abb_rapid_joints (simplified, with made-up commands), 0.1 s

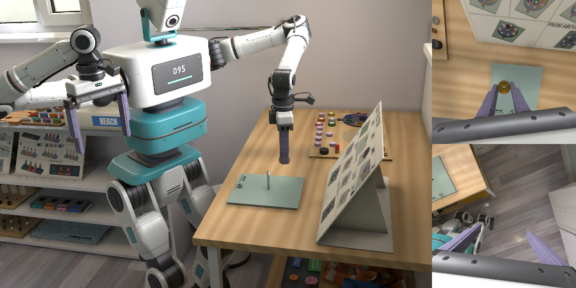R joints 170 83 -131 128 -58 115 -132, 262 -359 304, 0 0 -100, 0 -100 0, 128. L joints 110 38 -118 109 -79 72 -71, 431 169 105, 0 1 -100, 69 -73 -1, 34. Torso joints 333. Base. Camera 1287 -889 748, -68 61 -40, 69 72 -7
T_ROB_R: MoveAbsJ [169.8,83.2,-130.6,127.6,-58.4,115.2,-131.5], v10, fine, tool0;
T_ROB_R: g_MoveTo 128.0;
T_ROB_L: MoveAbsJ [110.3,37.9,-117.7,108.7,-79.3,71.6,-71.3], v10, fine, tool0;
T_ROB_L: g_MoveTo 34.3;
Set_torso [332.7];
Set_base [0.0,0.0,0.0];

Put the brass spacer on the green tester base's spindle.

T_ROB_R: MoveAbsJ [169.8,83.2,-130.6,127.6,-58.3,115.2,-131.5], v10, fine, tool0;
T_ROB_L: MoveAbsJ [109.7,33.9,-116.4,108.7,-78.7,71.0,-67.4], v200, fine, tool0;
T_ROB_L: g_MoveTo 25.7;
